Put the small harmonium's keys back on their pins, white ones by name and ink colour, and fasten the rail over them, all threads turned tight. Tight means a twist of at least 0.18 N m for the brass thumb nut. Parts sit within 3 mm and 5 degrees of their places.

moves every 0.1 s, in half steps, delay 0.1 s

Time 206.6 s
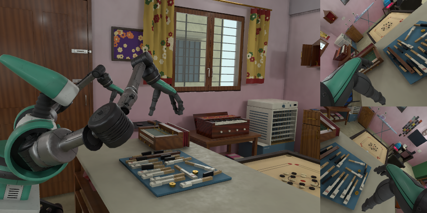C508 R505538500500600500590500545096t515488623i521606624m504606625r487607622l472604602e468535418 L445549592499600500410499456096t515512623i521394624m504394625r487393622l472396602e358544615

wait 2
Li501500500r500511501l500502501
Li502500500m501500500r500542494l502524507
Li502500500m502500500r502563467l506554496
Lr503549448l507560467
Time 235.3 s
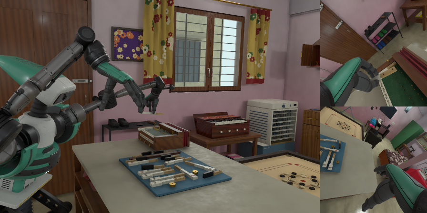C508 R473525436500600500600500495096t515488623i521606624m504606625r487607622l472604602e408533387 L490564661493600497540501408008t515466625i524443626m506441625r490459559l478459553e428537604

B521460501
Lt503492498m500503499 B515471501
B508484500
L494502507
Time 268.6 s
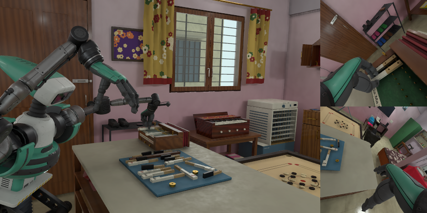C508 R467525438500600500600500492096t515488623i521606624m504606625r487607622l472604602e400532391 L481591671490599496542500409009t516467625i524442626m506442626r490459559l478459553e415548622

L499504498503500496500t500498500i500501500m500501500
L499504498t500501500i500499500m500499500
Lt500501500i500499500m500498500
L499500498t500502500i500498500m500498500
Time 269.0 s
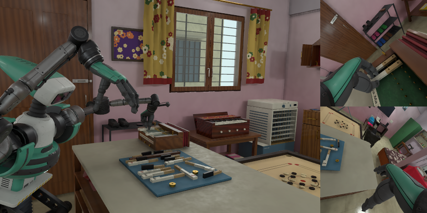C508 R467525438500600500600500492096t515488623i521606624m504606625r487607622l472604602e400532391 L481592670491600497542501409012t516468625i524441626m506441626r490459559l478459553e414549623

Lt500502500i500497500m500497500
L501498497t500503500i500495500m500495500r500500502l500500502
L500498496t500501500l500500503
L500498496
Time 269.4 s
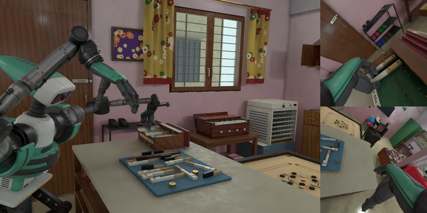C508 R467525438500600500600500492096t515488623i521606624m504606625r487607622l472604602e400532391 L481592670491600497542501409018t515471625i524437626m506437626r490459560l478459554e414549623

L499496498r500500502
L501490497l500500502
L504476494500502500500r500500502
L508464483500506500500t500499500i499501500m500501500r500500502
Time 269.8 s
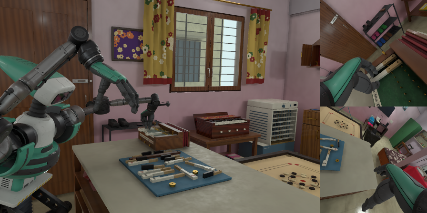C508 R467525438500600500600500492096t515488623i521606624m504606625r487607622l472604602e400532391 L481591669491600497542501409020t515471625i524436626m506436626r490459563l478459557e414549623

L517456461502514499500r500500502
L529454435502524499500l501501501
L538454411501530497500r500501501e500478496
L542458396499532498500r500501501e502474490
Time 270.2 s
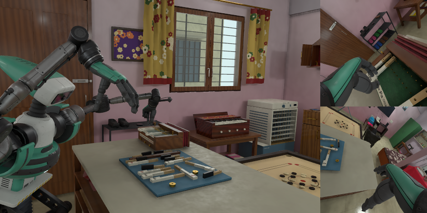C508 R467525438500600500600500492096t515488623i521606624m504606625r487607622l472604602e400532391 L486582659492600499530501404018t515470625i523437626m506436626r490459565l478460558e414546622

L540462388499532498500r500501501l500501501
L538466387499532498500
L534470384499528498500
L531472382499524498500l501500500
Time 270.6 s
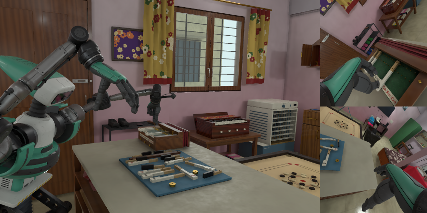C508 R467525437500600500600500492096t515488623i521606624m504606625r487607622l472604602e400532391 L494574636493600501507501400018t515470625i523437626m506436626r490460566l478461559e415542620

L527474379499522498500e527476472
L523476379499520498500e527472468
L515478378499516498500e528474465
L513480377499514498500e530472460
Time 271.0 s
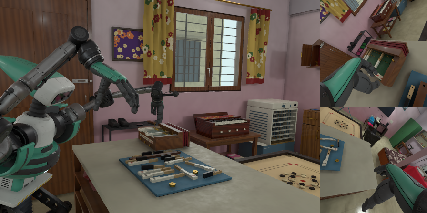C508 R467525437500600500600500492096t515488623i521606624m504606625r487607622l472604602e400532391 L500569611495600502491501400018t515470625i523437626m506436626r490460566l479461559e420537614

L508482377496510497500e528460451
L504484377496506497500e527458445
L499486377499504498500e526460439
L498486377499502498500e526460433
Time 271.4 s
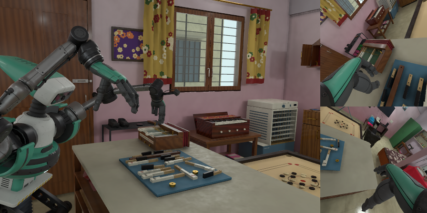C508 R467525438500600500600500492096t515488623i521606624m504606625r487607622l472604602e400532391 L501566584497600501485501401018t515470625i523437626m506436626r490460566l479461559e426529605

L493488377e522458425
L490492376497496499500e522466421
L486494376499492498500e519468414
L481496376498490496500e518476412
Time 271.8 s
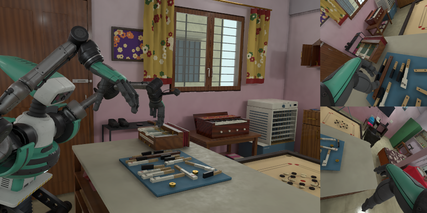C508 R467525438500600500600500492096t515488623i521606624m504606625r487607622l472604602e400532391 L500564555498600501488501401018t515470625i523437626m506436626r490460566l479461559e433520584

L478498378498490496500e516484413
L476504383497488499500e513488410
L476504398497488499500e506488415
L479504417499488498500e498490426
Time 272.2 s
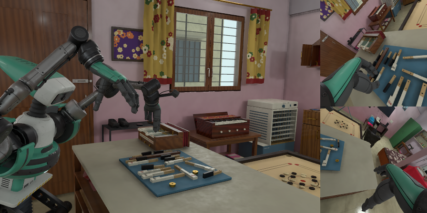C508 R467525437500600500600500492096t515488623i521606624m504606625r487607622l472604602e400532391 L496564533499600500495500400018t515470625i523437626m506437626r490460566l479461559e435517570

L485504441499492498500e499496445
L490502460500494500500e497498461
L495502480e495498480
Le499500494
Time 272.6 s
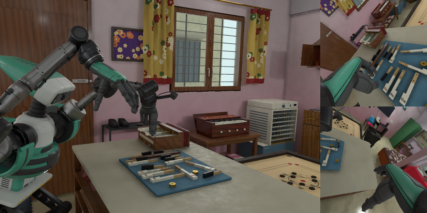C508 R467525437500600500600500492096t515488623i521606624m504606625r487607622l472604602e400532391 L493565521500600501501501400018t515470625i523437626m506437626r490460566l479461559e435516557

hold
hold
hold
hold
B502496502
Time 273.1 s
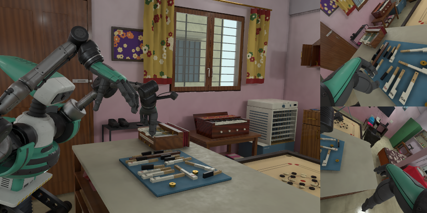C508 R467525437500600500600500492096t515488623i521606624m504606625r487607622l472604602e400532391 L493565521500600500501500400018t515470625i523437626m506437626r490460566l479461559e435516556

B508486509
B516472517
L505502491500500500500 B523461524
B526456526
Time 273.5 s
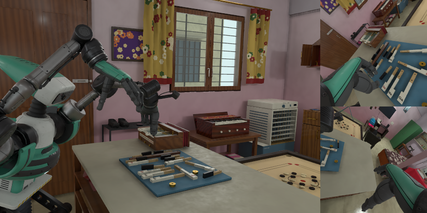C508 R472525435500600499600500495096t515488623i521606624m504606625r487607622l472604602e405532386 L495564519500600500504500400018t515470625i523437626m506436626r490460566l479461559e436516553

B524459525
B518468519
B509483511
L492496511
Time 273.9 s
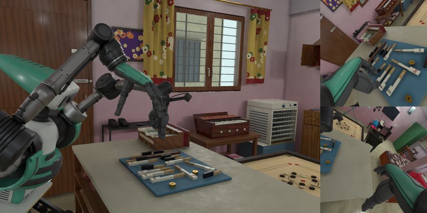C508 R487526424499600501600501502096t515488623i521606624m504606625r487607622l472604602e422532373 L504565509500600501511501401018t515470625i523437626m506437626r490460566l479461559e441516541

hold
hold
hold
hold
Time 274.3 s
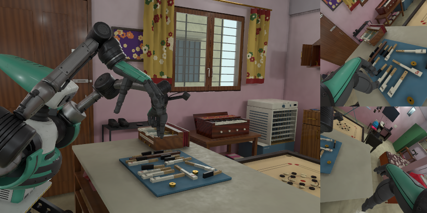C508 R485525426500600500600500502096t515488623i521606624m504606625r487607622l472604602e423532372 L502565512500600500511500401018t515470625i523437626m506436626r490460566l479461559e441516541

hold
hold
hold
hold
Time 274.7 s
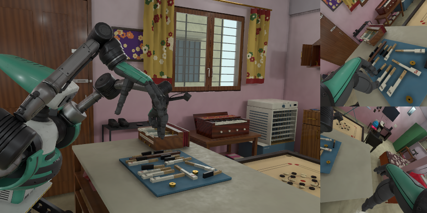C508 R486525425500600500600500502096t515488623i521606624m504606625r487607622l472604602e423532372 L503565511500600500511500401018t515470625i523437626m506437626r490460566l479461559e441516540

hold
L502518499500494500500
L504538498500488500500
L505560497500482500500
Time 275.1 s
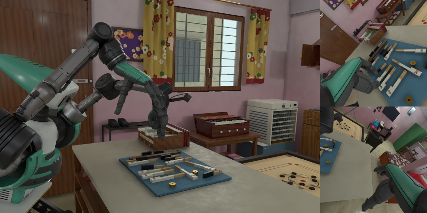C508 R486525425500600500600500502096t515488623i521606624m504606625r487607622l472604602e423532372 L503569511500600500515500401018t515470625i523437626m506437626r490460566l479461559e443517540

L506578495500476500500
L508594494500470500500e530544484
L511602495500468500500e530550479
L511594495500470500500
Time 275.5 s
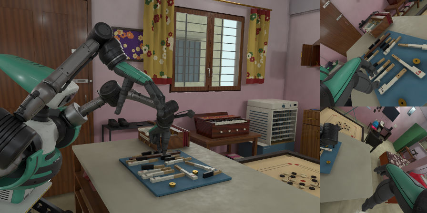C508 R486525425500600500600500502096t515488623i521606624m504606625r487607622l472604602e423532372 L504585510500600500532500405018t515470625i523437626m506436626r490460566l479461559e447524538

L507578497498474501500
L505554496497482499500
L501538497499488498500
L500518500
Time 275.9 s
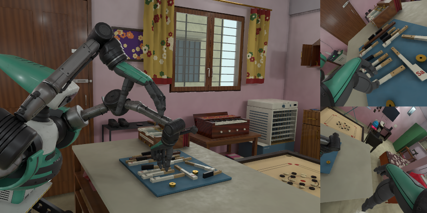C508 R486525425500600500600500502096t515488623i521606624m504606625r487607622l472604602e423532372 L506600509500600500547500412018t515470625i523437626m506437626r490460566l479461559e452534535

hold
hold
L500500500
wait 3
L501514497500502500500
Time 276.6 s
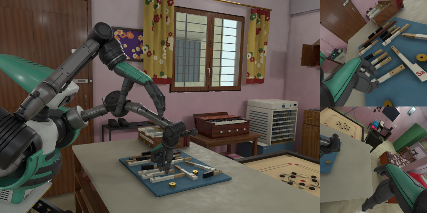C508 R486525425500600500600500502096t515488623i521606624m504606625r487607622l472604602e423532372 L506602509500600500549500413018t515470625i523437626m506437626r490460566l479461559e453535535

L503530496500504500500
L504538498
L502532499t500496500i500504500m500504500
L500518500t500494500i500506500m500506500
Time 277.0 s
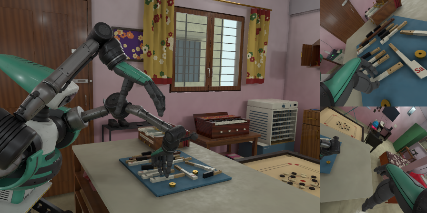C508 R486525425500600500600500502096t515488623i521606624m504606625r487607622l472604602e423532372 L507608508500600500547500412017t515470625i523437626m506437626r490460566l479461559e454539534

Lt500494500i500507500m500506500
Lt500499499m500506499
Lt500495498i500503498m500503498
Lt500491497i500503498r500500497l500500498
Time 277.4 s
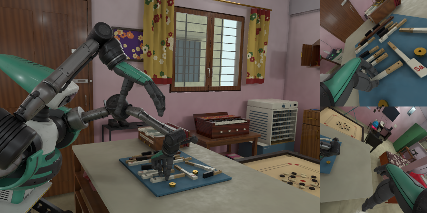C508 R486525425500600500600500502096t515488623i521606624m504606625r487607622l472604602e423532372 L507609508500600500547500412010t515467625i524442627m506442626r490460566l479461559e454539534

L498496501
L498480505500502500500t501492498r500500497l501500497e496484502
L496462515500504500500i499503499r500500497e488470512
L491452542500510500500l500499498e483456539
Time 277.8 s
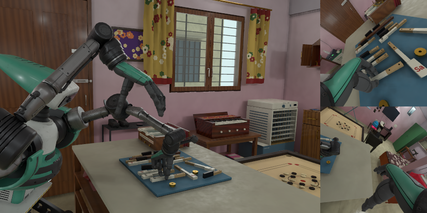C508 R486525425500600500600500502096t515488623i521606624m504606625r487607622l472604602e423532372 L506608509500600500547500412009t515466624i524442626m507441626r490460563l479461557e454538535

L488452572501516502500e478452566
L486450597499522503500r500499498l500499498e465446590
L480460613499524503500e458454599
L480464622501524502500e451462603
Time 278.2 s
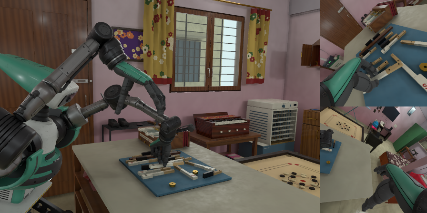C508 R486525425500600500600500502096t515488623i521606624m504606625r487607622l472604602e423532372 L504598522499600500537500407009t515466624i524442626m507441626r490460560l479460555e449528547

L481468624501522502500e445470599
L479472625501520502500
L479476625502516504500e445506599
L479478625502514504500e447524598
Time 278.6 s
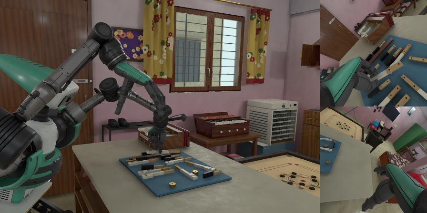C508 R486525425500600500600500502096t515488623i521606624m504606625r487607622l472604602e423532372 L500591548498600499521499402009t515466624i524442626m507441626r490459559l479460554e437521569

L479482625501510502500e445536594
L479482625501508502500e443542586
L477484626e445546575
L479486625501502502500e447550565
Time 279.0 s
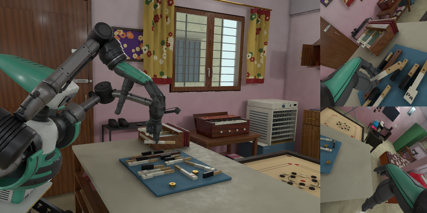C508 R486525425500600500600500502096t515488623i521606624m504606625r487607622l472604602e423532372 L495587578496600499512499401009t515466624i524442626m507441626r490459559l479460554e422531593

L480488627501500502500e450548554
L480490627501496502500e454544544
L478492627501494502500e463538533
L479494625501492502500e471542527
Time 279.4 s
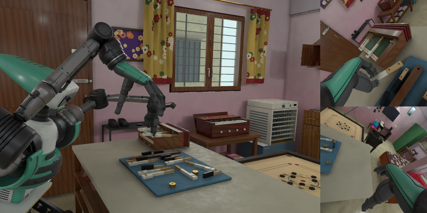C508 R486525425500600500600500502096t515488623i521606624m504606625r487607622l472604602e423532372 L491584601495600498512499401009t515466624i524442626m507441626r490459559l479460554e415538601

L480494627501488502500e480532518
L480496627501484502500e485516509
L480498627503484501500e497504504
L479500625503480501500t502493499i499504499r500499499
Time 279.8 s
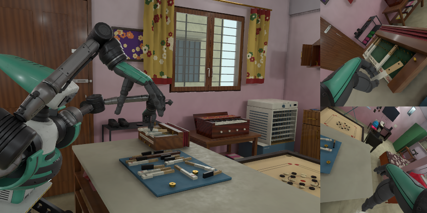C508 R486525425500600500600500502096t515488623i521606624m504606625r487607622l472604602e423532372 L487584628494600497520499402009t515466624i524442626m507441626r490459559l479460554e410545605

L481504619501478502500
L486504606500480500500
L489504589502482499500
L492504563503484501500
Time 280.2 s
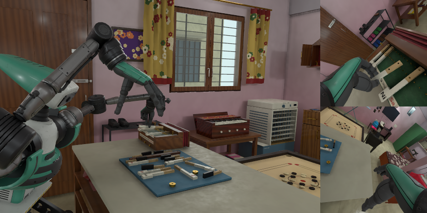C508 R486525425500600500600500502096t515488623i521606624m504606625r487607622l472604602e423532372 L482585655493600495535498406009t516466625i524441626m507441626r490458559l479460554e415545603

L495502542503488501500
L500500520
hold
hold
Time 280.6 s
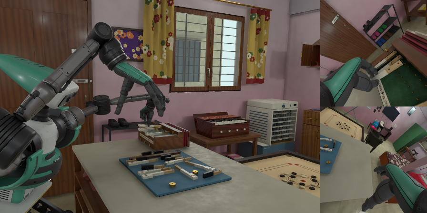C508 R486525425500600500600500502096t515488623i521606624m504606625r487607622l472604602e423532372 L480585663492600496541499409009t516466625i524441626m507441626r490458559l479460554e420545601

hold
hold
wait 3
L507504501501500497500
L515510504500502496500
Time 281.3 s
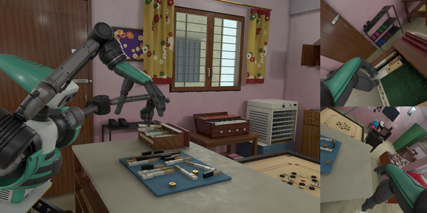C508 R486525425500600500600500502096t515488623i521606624m504606625r487607622l472604602e423532372 L481585663492600496541500409009t516466625i524441626m507441626r490458559l479460554e420545601

L515512504498502496500
L512508503498502496500
L508506503
L503506501
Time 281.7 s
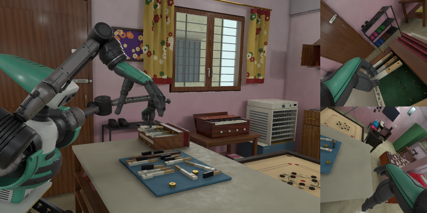C508 R486525425500600500600500502096t515488623i521606624m504606625r487607622l472604602e423532372 L484588663495600496540498408009t516466625i524441626m507441626r490458559l479460554e422546599

L500504500
L498504501
L499504503500498500500
L498506501
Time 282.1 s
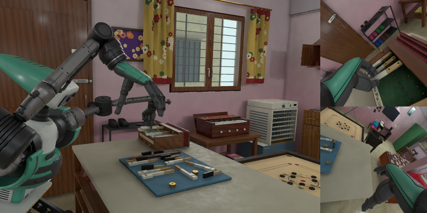C508 R486525425500600500600500502096t515488623i521606624m504606625r487607622l472604602e423532372 L484589664495600496540498408009t516466625i524441626m507441626r490458559l479460554e423547599

L501506497500498500500
L501506497500498500500
L501506497
L500506500
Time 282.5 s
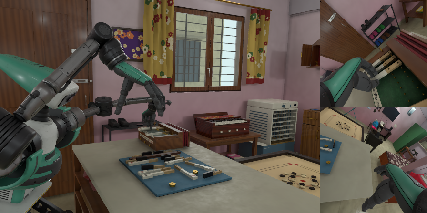C508 R486525425500600500600500502096t515488623i521606624m504606625r487607622l472604602e423532372 L484590663495600496542498409009t516466625i524441626m507441625r490458559l479460554e423547599

hold
hold
Lt500493497
hold
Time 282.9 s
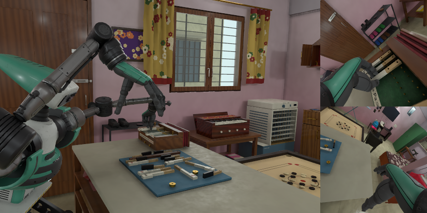C508 R486525425500600500600500502096t515488623i521606624m504606625r487607622l472604602e423532372 L484591664495600496542498409009t516466625i524441626m507441625r490458559l479460554e423548599

hold
hold
hold
hold
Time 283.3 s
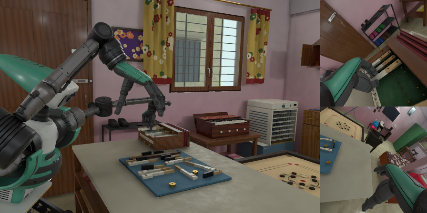C508 R486525425500600500600500502096t515488623i521606624m504606625r487607622l472604602e423532372 L484591664495600496542498409009t516466624i524441626m507441625r490458559l479460554e423548599

hold
L502500499
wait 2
L502492499502502504500
L500486500502506508500
L498484501502508510500
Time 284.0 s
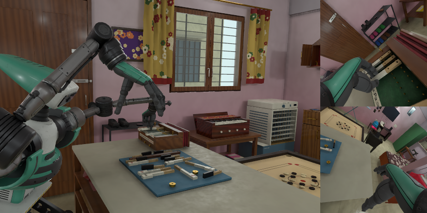C508 R486525425500600500600500502096t515488623i521606624m504606625r487607622l472604602e423532372 L484590664493600496540500408009t516466624i524441626m507441625r490458559l479460554e424547598

L496486502502506508500
hold
L498496501
hold
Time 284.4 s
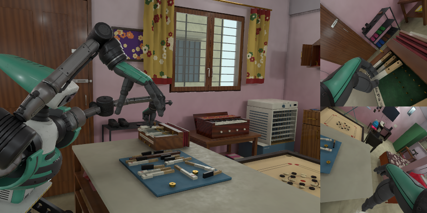C508 R486525425500600500600500502096t515488623i521606624m504606625r487607622l472604602e423532372 L484588664489599497538502407009t516466624i524441626m507441625r490458559l479460554e425547598

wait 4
L500500500502500499500
L500500500505498497500
L500500500505496497500
L500500500504496498500
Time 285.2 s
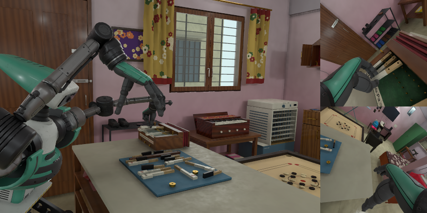C508 R486525425500600500600500502096t515488623i521606624m504606625r487607622l472604602e423532372 L484588664490599499538503408009t516466624i524441626m507441625r490458559l479460554e424547598

L500502500
L500504500
L498506501
L498506501
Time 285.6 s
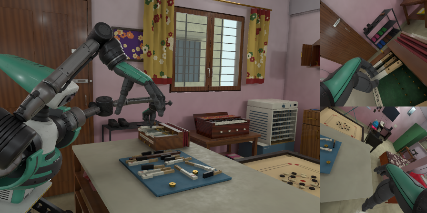C508 R486525425500600500600500502096t515488623i521606624m504606625r487607622l472604602e423532372 L484589664491600501540504408009t516466624i524441626m507441625r490458559l479460554e424547599

L498504501
L500504500499498498500
L501506497
L503506496500498500500
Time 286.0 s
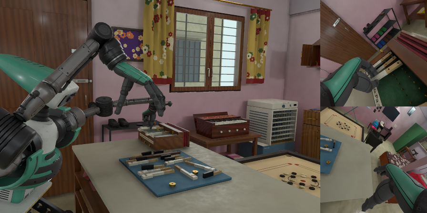C508 R486525425500600500600500502096t515488623i521606624m504606625r487607622l472604602e423532372 L484590664491600500540504409009t516466624i524441626m507441625r490458559l479460554e423547599

L501506497
L500506500
hold
hold
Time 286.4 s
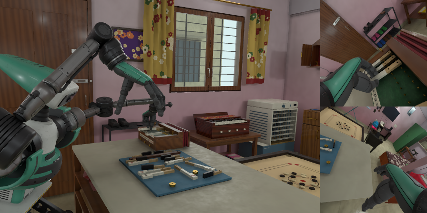C508 R486525425500600500600500502096t515488623i521606624m504606625r487607622l472604602e423532372 L484591664491600500541504409009t515466624i524441626m507441625r490458559l479460554e424548599

hold
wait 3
Lt502493498i499505498
hold
hold
